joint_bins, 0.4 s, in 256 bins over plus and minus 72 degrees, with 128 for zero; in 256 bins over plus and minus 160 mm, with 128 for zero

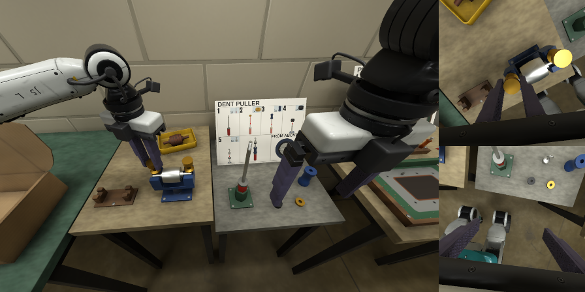R joints 116 56 -83 134 -59 100 -99, 280 -199 214, 0 0 -100, 0 -100 0, 128. L joints 96 36 -86 98 -83 97 -141, 462 150 138, 0 0 -100, -41 -91 0, 31. Torso joints 321. Base. Camera 152 -9 476, 73 -9 -68, -12 -99 0

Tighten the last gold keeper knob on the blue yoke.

128 128 128 128 128 128 128 255 126 128 130 128 127 129 86 92 128 128 128 128
